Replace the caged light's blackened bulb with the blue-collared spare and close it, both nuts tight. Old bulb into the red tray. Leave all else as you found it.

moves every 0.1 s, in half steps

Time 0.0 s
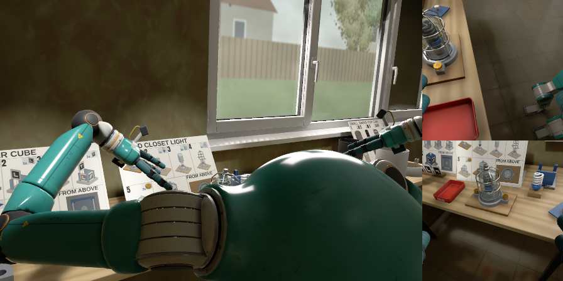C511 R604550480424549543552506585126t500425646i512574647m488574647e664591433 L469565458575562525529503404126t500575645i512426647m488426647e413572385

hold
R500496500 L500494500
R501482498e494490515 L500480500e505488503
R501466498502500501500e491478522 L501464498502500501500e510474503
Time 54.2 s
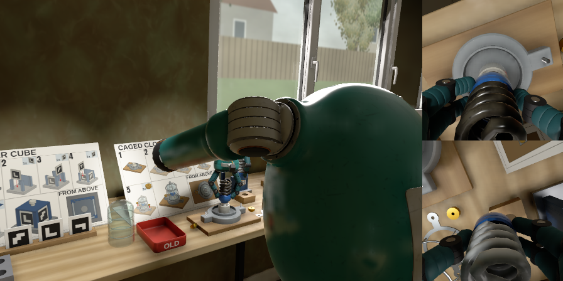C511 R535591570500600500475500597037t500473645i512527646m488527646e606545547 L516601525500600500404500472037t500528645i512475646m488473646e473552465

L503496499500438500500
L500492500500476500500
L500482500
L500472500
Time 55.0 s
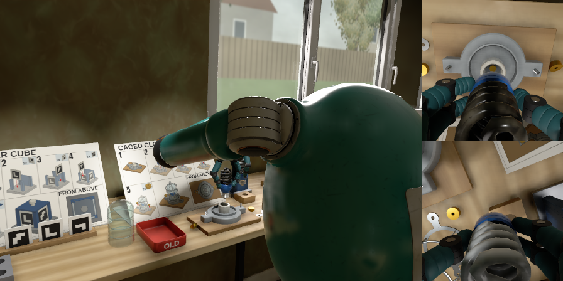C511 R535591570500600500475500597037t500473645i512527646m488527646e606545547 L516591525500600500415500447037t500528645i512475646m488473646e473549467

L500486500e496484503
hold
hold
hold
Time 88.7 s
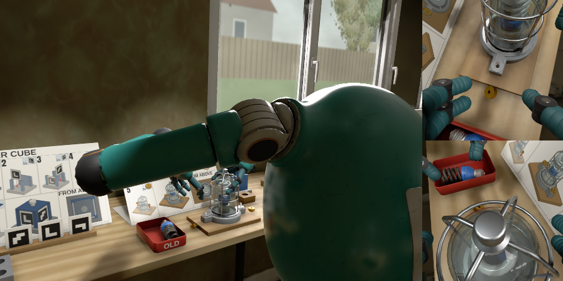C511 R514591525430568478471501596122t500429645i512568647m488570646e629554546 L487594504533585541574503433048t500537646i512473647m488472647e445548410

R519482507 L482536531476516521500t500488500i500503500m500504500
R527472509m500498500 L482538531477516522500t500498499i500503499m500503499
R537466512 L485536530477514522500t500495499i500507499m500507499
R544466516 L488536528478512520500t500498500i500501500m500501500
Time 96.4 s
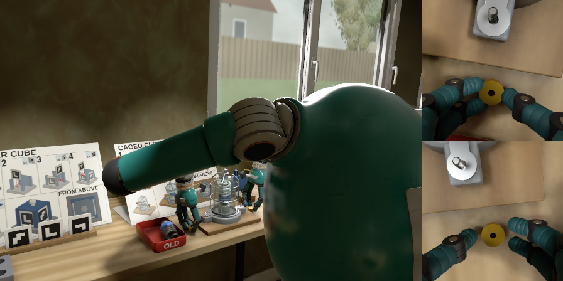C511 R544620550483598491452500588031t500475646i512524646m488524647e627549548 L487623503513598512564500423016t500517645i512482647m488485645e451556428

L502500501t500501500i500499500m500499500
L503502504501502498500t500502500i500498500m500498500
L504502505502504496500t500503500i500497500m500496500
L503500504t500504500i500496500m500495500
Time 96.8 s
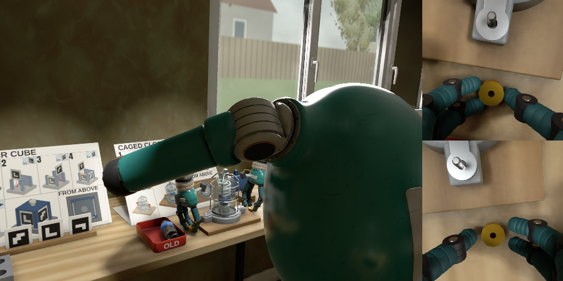C511 R544620550483598491452500588031t500475646i512524646m488524647e627549548 L487623503515598512563500422020t500519646i512480647m488484645e451556429

hold
Lm500496500
Lm500499500
Rt500505500i500497501m500496500 Lt500495500i500506499m500502501
R502504501t500506500i500490501m500495500 L502502501i500507499m500502501
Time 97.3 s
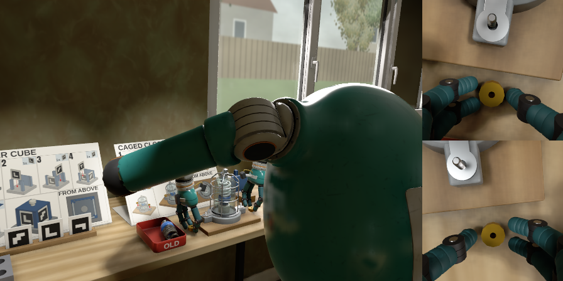C511 R544620550483598491452500588030t500476646i512524646m488523647e627549548 L488623504515598512563500422026t500522646i512477647m488480646e451556429

R502508501t500506500i500490500m500495500 L501502503t500494500m500503501
R502510501t500506500i500494500m500495500 L502504501t500496500i500506500m500504501
R500508500t500501500i500497500m500495500 Lt500499500i500501500
R500506500t500502499i500498499m500499499 Lt500497499i500502499m500499500
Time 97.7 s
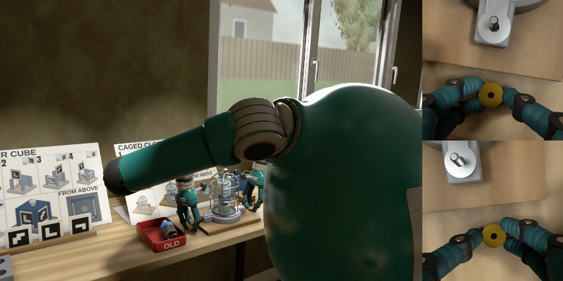C511 R544621550483598491452500588018t500481646i512516647m488518647e627550547 L488623504515598512563500422019t500518646i512482647m488483647e451556429

Rt500505498i500495498m500498499 Lt500494497i500504498m500501499
Rt500509496i500493497m500496498 Lt500490496i500507497m500504498
Rt500510496i500493497m500494498 Lt500490496i500508497m500506498
R502498501t500509497i500493498 L500498500
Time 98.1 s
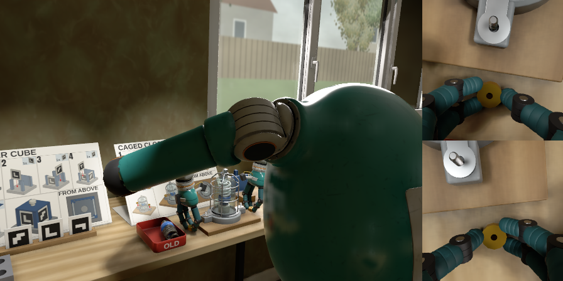C511 R544621550483598491452500588016t500483645i512515646m488518646e627550547 L488623504515598512563500422016t500516645i512482647m488483646e452556429

R500492500 L502490501
R498480499 L504474502t500494498i500507498m500504499
R496468498499502502500t500505498i500495498m500496499 L504462505501498498500t500495499i500506499m500503500
R495458493499504502500 L509452509502494496500
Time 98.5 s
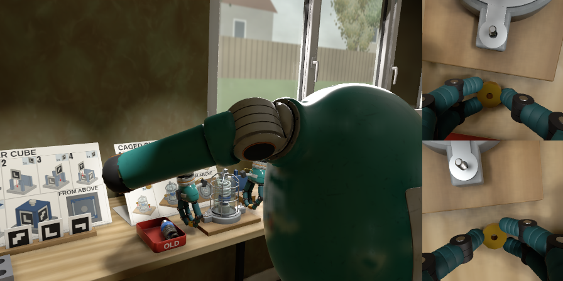C511 R544618550483598491452500588016t500483645i512515647m488518646e627548548 L488618505515598512563500422016t500516645i512482647m488483646e451554429

R491452487499506502500 L514448516502494496500t500495498i500506498
R486454479498508504500t500506498 L519456523504494497500
R483464476496508503500 L526470529505494496500
R479476471496508503500 L523484525502494496500
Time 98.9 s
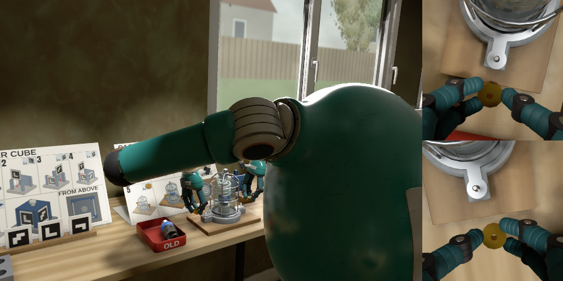C511 R541608546480598491457500590017t500482645i512515646m488518646e627545549 L492609509517597516567500425017t500517645i512483647m488483646e451551433

R476484468498508504500 L514492516501496498500
R482490473 L507498508e506508505
R489494483499502502500
hold
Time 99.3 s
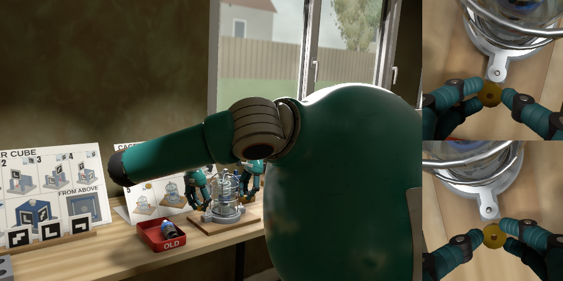C511 R537606541478597491461500592017t500482645i512515646m488518646e624545549 L494608512518597516568500427017t500517645i512483646m488483646e452552435

R499502497
hold
R500500500
R500500500
R496500498 L504500502
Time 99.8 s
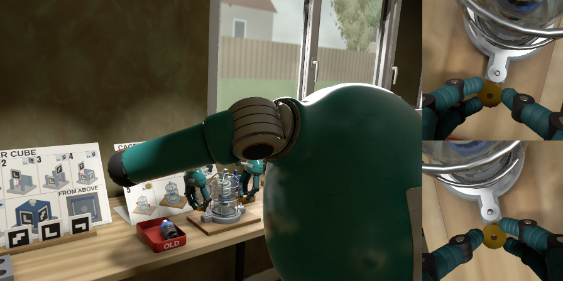C511 R537606540478597491461500592017t500482645i512515646m488518646e624545549 L494608512518597516568500427017t500517645i512483646m488483646e452552435

R490502493501502498500 L509500505
R484504487504500497500 L519500507499500502500
R479504485504500497500 L522502509498500504500
R481504488502500496500 L518502509498500504500
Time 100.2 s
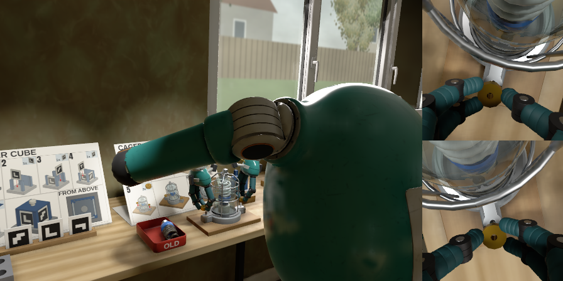C511 R533607538480598492461499592017t500482645i512515646m488518646e620546549 L498608513516597516568501427017t500517645i512483646m488483646e454553438

R488504492 L512502506
R494504495 L506504501
R499506497 L502506501
R500508500 L500508500
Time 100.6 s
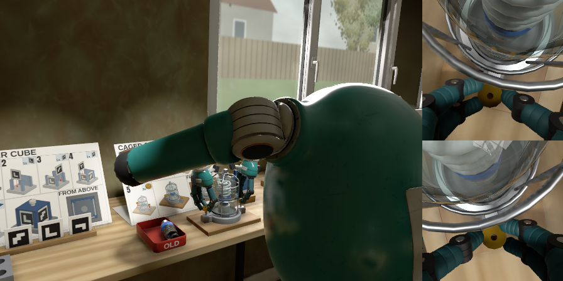C511 R532608537480598492461499592017t500482645i512515646m488518646e618546548 L499609514516598515568501427017t500517645i512483646m488483646e455553440

R500510500 L500510500m500504498
R500512500 L500512500
R500512500 L500512500
R500508500 L500510500
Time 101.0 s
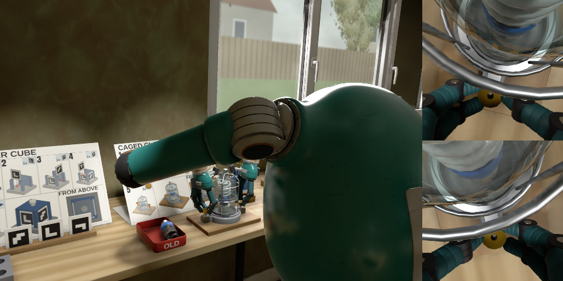C511 R532610537480598492461499592017t500482645i512515646m488518646e618547548 L499612514516598515568500427016t500517645i512483646m488484646e455554440

R500506500 L500506500
L501504498
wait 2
R500504500t500504499i500496499m500497499 Lt500496499i500504499m500503499
Rt500501500i500499500m500499500 L498504499t500499500i500501500m500501500
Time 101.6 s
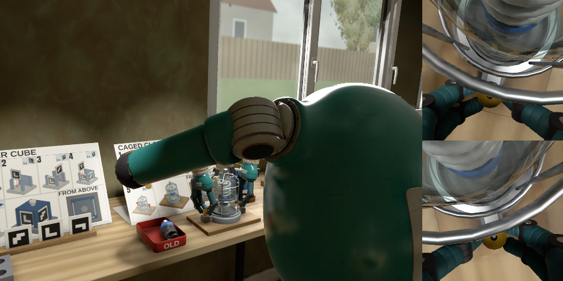C511 R532611537480598492461499592017t500482645i512515646m488518646e618548548 L499612514516598516568501427017t500517645i512482647m488484645e455555440

R500504500t500499500i500501500m500501500 Lt500501500i500499500m500499500
R502504501t500498500i500502500m500502500 Lt500502500i500498500m500498500
R510504503497504505500t500497500i500504500m500504500 L495504493505498496500t500503500i500497500m500496500
R519502507495506513500t500496500m500504500 L487502486510494489500t500504500i500497500m500496500
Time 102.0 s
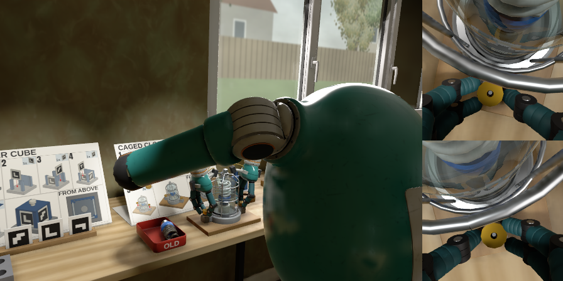C511 R533612537477597492463499593023t500480645i512519647m488520646e619548548 L499613513518597518569501427022t500519646i512479647m488481645e455555438

R529500510493508519500t500497500i500503500m500502500 L480500478514492485500m500498500
R535500511491510522500 L476500477517492484500
R537502512491508522500i500500499m500499500 L474502476514492485500m500501500
R532504512494506517500i500501499 L478504477511494488500t500501500m500500501
